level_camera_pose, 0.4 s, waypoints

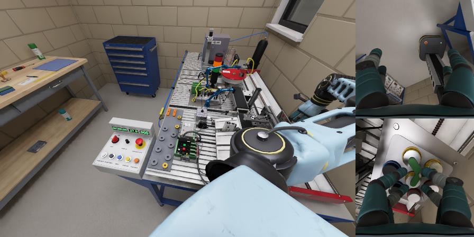R 603 451 402, 0 100 0, 95 0 32, 24, tips 18 -20 131, 19 20 131, -19 20 131, -19 -20 131. L -445 267 -68, 0 100 0, 70 0 72, 112, tips 19 66 131, 19 -66 131, -19 -66 131, -19 66 131. Base. Head -46 46. Camera 572, 0 72 70, 100 0 0
R651613351500600500595500532024t500500500i500500500m500500500r500500500 L389567233500600500570500572112t500500500i500500500m500500500r500500500 B500500500 E500500

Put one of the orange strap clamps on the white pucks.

R643588349500600500596500526026t500499500m500501500r500499500
